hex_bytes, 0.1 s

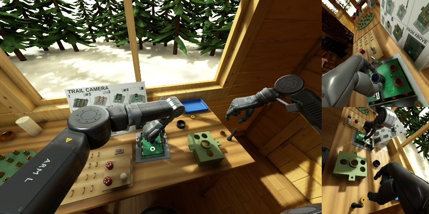R 356 393 367, -1 100 0, -96 -1 29, 23, tips 15 20 125, 15 73 126, 6 44 74, -10 40 66, -21 39 59. L -46 501 340, -1 100 0, 95 1 32, 15, tips 15 -26 124, 15 -68 125, 7 -43 72, -10 -40 65, -21 -39 58. Base. Camera 566, 0 65 76, 100 -1 0

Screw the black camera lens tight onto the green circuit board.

800800800800800800C1D8008008008008008008008008008008008008008008008008008007F57FD995FFC8008008008008008008018007EA8007FF7EB8048067E6800800800
